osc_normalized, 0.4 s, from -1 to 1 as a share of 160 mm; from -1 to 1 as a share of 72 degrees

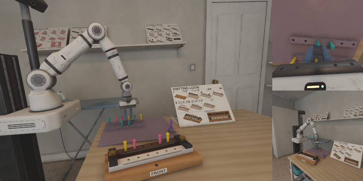R 506 145 89, 1 0 -100, -98 -22 -1, 25. Base. Camera 550 -695 406, 2 99 -15, 100 -3 -6

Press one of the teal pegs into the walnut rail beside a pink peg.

[-0.001, 0.006, -0.180, 0.000, 0.000, 0.000, 0.54, 0.000, 0.000, 0.000]
